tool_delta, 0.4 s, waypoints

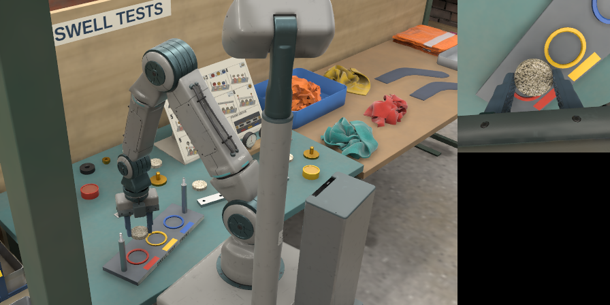R -229 1050 1277, 0 100 0, 96 0 30, 47. Base. Camera 1967, 1 53 85, 100 -2 0

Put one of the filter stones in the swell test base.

R458487516500500513491 B500500500
